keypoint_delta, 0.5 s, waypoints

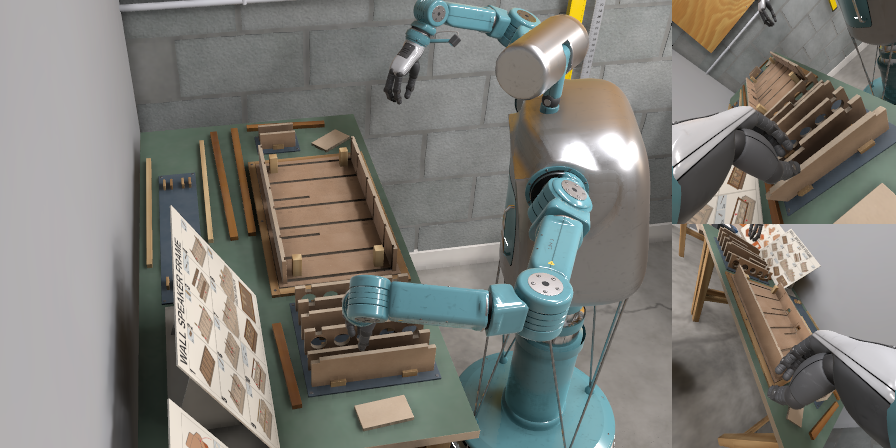R 177 1024 1874, 0 100 0, -72 0 -69, 20, tips 15 29 124, 21 64 126, 4 65 125. L 51 1088 1077, 0 100 1, 21 1 -98, 19, tips 15 -30 125, 21 -64 126, 4 -65 125. Base. Camera 1197, 0 61 79, 100 -1 0

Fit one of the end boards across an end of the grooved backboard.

R500501500503500503497500497t500500500i500500500m500500500 L498512495499500502503501493t500500500i499500500m499501500 B500500500
